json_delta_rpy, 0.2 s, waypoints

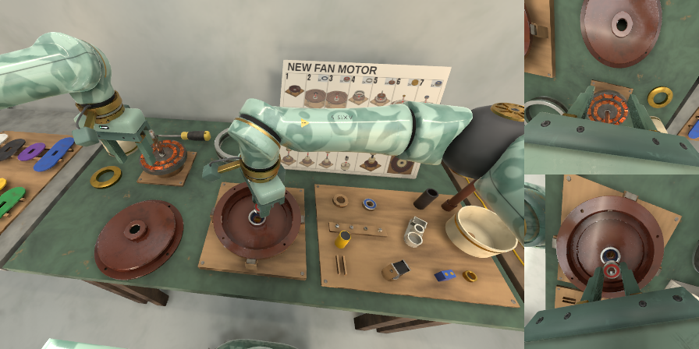R 414 35 87, 1 0 -100, 87 50 1, 30. L 479 332 139, 0 0 -100, 0 100 0, 60. Base. Head 6 50. Camera 163 8 494, 64 6 -77, 10 -100 0

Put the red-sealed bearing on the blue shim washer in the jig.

{"right": {"position": {"x": -0.8, "y": 2.0, "z": -5.5}, "grip": 0.00}, "left": {"position": {"x": -0.1, "y": 0.1, "z": 0.0}}, "base": {"forward": 0.0, "left": -0.1, "turn_left": 0.0}, "head": {"pan": 0.1, "tilt": 0.0}}
